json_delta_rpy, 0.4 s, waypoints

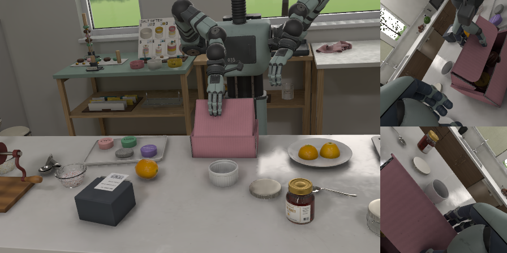R 615 -34 138, 5 0 -100, 100 1 5, 59, tips 18 18 106, 18 89 104, 4 89 105, -11 88 102. L 529 157 199, 11 -6 -99, -90 42 -13, 20, tips 13 -23 104, 17 -56 106, 4 -55 105, -10 -56 102. Base. Camera 1956 163 655, -90 -21 -39, -18 98 -10

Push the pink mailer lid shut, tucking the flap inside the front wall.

{"right": {"position": {"x": 0.4, "y": -0.3, "z": -1.0}, "rotation": {"roll": 0.0, "pitch": 0.2, "yaw": 0.0}, "grip": 0.51, "thumb": {"thumb_x": 0.0, "thumb_y": 5.4, "thumb_z": 0.4}, "index": {"index_x": 0.0, "index_y": -4.3, "index_z": 1.1}, "middle": {"middle_x": 0.0, "middle_y": -5.3, "middle_z": 1.1}, "ring": {"ring_x": 0.1, "ring_y": -0.1, "ring_z": 0.0}}, "left": {"position": {"x": 0.4, "y": -0.2, "z": -0.2}, "thumb": {"thumb_x": -0.2, "thumb_y": -0.1, "thumb_z": 0.0}, "middle": {"middle_x": 0.0, "middle_y": 0.4, "middle_z": 0.0}, "ring": {"ring_x": 0.0, "ring_y": 0.2, "ring_z": 0.0}}, "base": {"forward": 0.1, "left": -0.1, "turn_left": 0.0}}
